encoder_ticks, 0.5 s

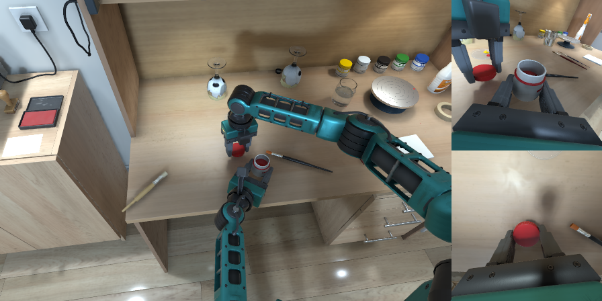R joints 67 37 -65 57 70 -89 -132, 571 -330 48, -1 1 -100, -53 -85 0, 48. L joints 45 -18 -60 44 -79 29 -76, 472 -307 59, 15 -95 -26, -99 -16 0, 50. Torso joints 141. Camera 294 125 771, 34 -48 -81, -80 -60 2
2811,2473,1311,2700,2842,1030,550,48,2558,1848,1360,2548,1154,2374,1181,50,141

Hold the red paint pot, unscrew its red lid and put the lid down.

2793,2427,1309,2600,2819,1088,556,38,2558,1848,1361,2548,1155,2375,1180,40,141
